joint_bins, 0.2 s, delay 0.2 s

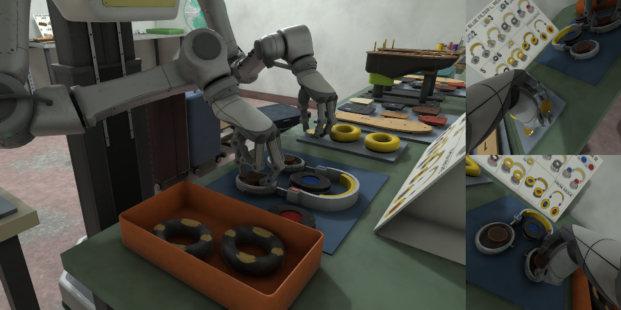R joints 22 29 -55 116 1 -86 65, 537 -105 28, 0 0 -100, 100 1 0, 32, tips 15 27 134, 25 75 135, 7 75 135, -11 44 72. L joints 1 22 -25 124 12 -78 16, 502 200 25, 0 0 -100, -94 33 0, 32, tips 15 -26 135, 26 -74 136, 7 -75 136, -11 -43 72. Torso joints 726. Base. Camera 860 -575 310, -57 72 -39, 78 62 0

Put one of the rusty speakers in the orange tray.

128 128 128 128 128 128 128 38 128 135 127 128 126 128 128 126 127 128 128 126 128 128 128 128 128 128 128 35 128 120 126 128 131 127 128 131 127 128 128 126 128 128 128 128
